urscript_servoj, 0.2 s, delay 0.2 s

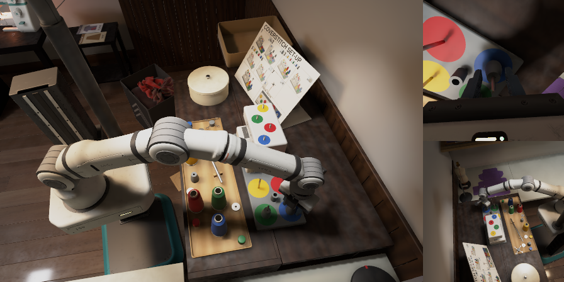R joints -67 61 53 0 66 -48, 348 662 927, 0 0 -100, 91 42 0, 40. Torso joints 537. Base. Camera 602 339 1762, -58 15 -80, 31 95 -5
servoj([-1.1608, 1.0660, 0.9267, -0.0016, 1.1469, -0.8454])
rq_move(161)
set_torso([0.537])
set_base([0.000, 0.000, 0.0000])

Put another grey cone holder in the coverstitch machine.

servoj([-1.1610, 1.0555, 0.9247, -0.0022, 1.1578, -0.8450])
rq_move(157)
